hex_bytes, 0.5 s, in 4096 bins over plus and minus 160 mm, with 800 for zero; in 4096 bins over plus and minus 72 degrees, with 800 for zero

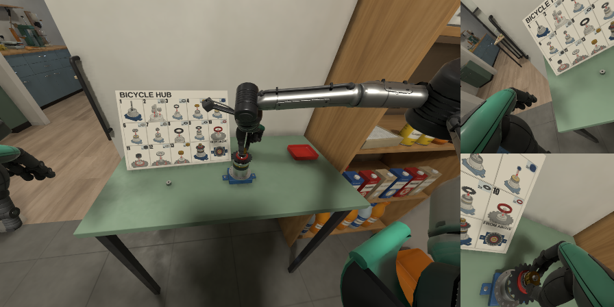R 62 307 430, 1 100 0, 32 0 95, 17, tips 17 30 124, 24 62 126, 6 62 125, -9 41 57, -21 41 52. L -354 254 179, 0 100 0, 41 0 -91, 96, tips 15 12 123, 21 -106 124, 4 -106 125, -13 -107 122, -28 -104 102. Base. Camera 448, 3 61 79, 100 -6 0

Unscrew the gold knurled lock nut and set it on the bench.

7F58057F28007FE69DF9D7F97F48008008008008008008007F982B7E4800800800800800800800800800000800800800800800800800800800800800800800800800800800800
